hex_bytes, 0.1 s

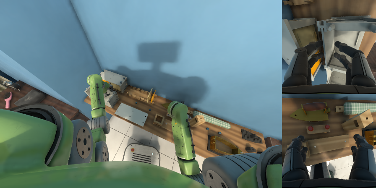R 275 666 236, 37 91 18, 84 -24 -49, 126, tips 18 -74 147, 18 74 147, -18 74 147, -18 -74 147. L -296 714 499, 5 95 31, -45 30 -84, 29, tips 18 22 146, 18 -23 147, -18 -22 147, -18 22 146. Base. Camera 1648, 0 84 55, 100 0 0

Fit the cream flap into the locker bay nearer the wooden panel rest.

8008008008008008000008008008008008008008008008008008008007F47DD793800800800C6B800800800800800800800800800800800800800800800
